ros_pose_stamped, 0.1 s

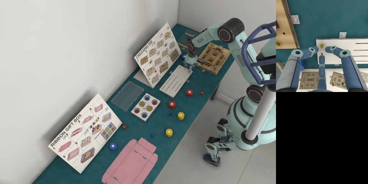R 470 -130 63, 1 0 -100, 52 86 0, 22, tips 0 -19 146, 16 9 146, -16 9 146. Base. Camera 52 911 1443, 38 -39 -84, -80 -59 -8
pose: {position: {x: 0.4699, y: -0.1296, z: 0.0632}, orientation: {x: 0.269, y: 0.963, z: 0.000, w: 0.003}}
gripper: {position: 0.0217}
thumb: {thumb_x: 0.0000, thumb_y: -0.0192, thumb_z: 0.1464}
index: {index_x: 0.0161, index_y: 0.0092, index_z: 0.1463}
middle: {middle_x: -0.0164, middle_y: 0.0092, middle_z: 0.1463}
base: {forward: 0.0000, left: 0.0000, turn_left: 0.000}

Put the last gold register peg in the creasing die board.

pose: {position: {x: 0.4708, y: -0.1301, z: 0.0497}, orientation: {x: 0.269, y: 0.963, z: 0.000, w: 0.003}}
gripper: {position: 0.0215}
thumb: {thumb_x: 0.0000, thumb_y: -0.0193, thumb_z: 0.1463}
index: {index_x: 0.0164, index_y: 0.0088, index_z: 0.1463}
middle: {middle_x: -0.0165, middle_y: 0.0092, middle_z: 0.1463}
